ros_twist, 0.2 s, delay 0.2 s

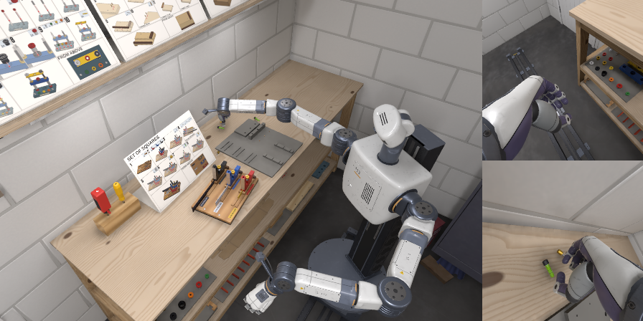R 418 -831 35, -9 2 -100, -22 -98 0, 9, tips 17 30 107, 18 64 108, 6 44 74, -10 40 67, -22 39 60. L 690 153 28, -13 -40 -91, -94 -25 24, 18, tips 15 -31 124, 21 -64 125, 4 -63 125, -12 -64 122, -27 -66 110. Base. Camera 951 637 1253, -29 -66 -70, -91 41 -1

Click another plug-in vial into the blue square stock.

right_twist: {linear: {x: 0.018, y: -0.005, z: -0.056}, angular: {x: 0.00, y: -0.02, z: -0.02}}
right_gripper: {position: 0.009}
right_thumb: {thumb_x: 0.000, thumb_y: 0.000, thumb_z: 0.000}
right_index: {index_x: 0.000, index_y: 0.000, index_z: 0.000}
right_middle: {middle_x: 0.000, middle_y: 0.000, middle_z: 0.000}
right_ring: {ring_x: 0.000, ring_y: 0.000, ring_z: 0.000}
right_little: {little_x: 0.000, little_y: 0.000, little_z: 0.000}
left_twist: {linear: {x: 0.000, y: 0.000, z: 0.000}, angular: {x: 0.00, y: 0.00, z: 0.00}}
left_gripper: {position: 0.018}
left_thumb: {thumb_x: 0.000, thumb_y: 0.000, thumb_z: 0.000}
left_index: {index_x: 0.000, index_y: 0.000, index_z: 0.000}
left_middle: {middle_x: 0.000, middle_y: 0.000, middle_z: 0.000}
left_ring: {ring_x: 0.000, ring_y: 0.000, ring_z: 0.000}
left_little: {little_x: 0.000, little_y: 0.000, little_z: 0.000}
cmd_vel: {linear: {x: 0.000, y: 0.000}, angular: {z: 0.00}}
